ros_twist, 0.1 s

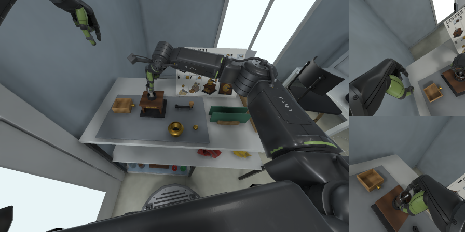R 611 24 190, -3 21 -98, 98 17 1, 22, tips 15 21 124, 15 72 126, 6 45 62, -10 42 56, -22 42 51. L 652 193 395, -1 0 -100, -98 18 1, 19, tips 15 -23 124, 15 -71 125, 6 -44 74, -10 -40 66, -21 -39 60. Base. Camera 99 -13 559, 61 -11 -78, -18 -98 0

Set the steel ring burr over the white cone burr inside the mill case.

right_twist: {linear: {x: 0.001, y: 0.000, z: -0.064}, angular: {x: 0.00, y: 0.00, z: 0.00}}
right_gripper: {position: 0.007}
right_thumb: {thumb_x: 0.000, thumb_y: 0.000, thumb_z: 0.000}
right_index: {index_x: 0.000, index_y: 0.000, index_z: 0.000}
right_middle: {middle_x: 0.000, middle_y: 0.000, middle_z: 0.000}
right_ring: {ring_x: 0.000, ring_y: 0.000, ring_z: 0.000}
right_little: {little_x: 0.000, little_y: 0.000, little_z: 0.000}
left_twist: {linear: {x: 0.000, y: 0.000, z: 0.000}, angular: {x: 0.00, y: 0.00, z: 0.00}}
left_gripper: {position: 0.018}
left_thumb: {thumb_x: 0.000, thumb_y: 0.000, thumb_z: 0.000}
left_index: {index_x: 0.000, index_y: 0.000, index_z: 0.000}
left_middle: {middle_x: 0.000, middle_y: 0.000, middle_z: 0.000}
left_ring: {ring_x: 0.000, ring_y: 0.000, ring_z: 0.000}
left_little: {little_x: 0.000, little_y: 0.000, little_z: 0.000}
cmd_vel: {linear: {x: 0.000, y: 0.000}, angular: {z: 0.00}}
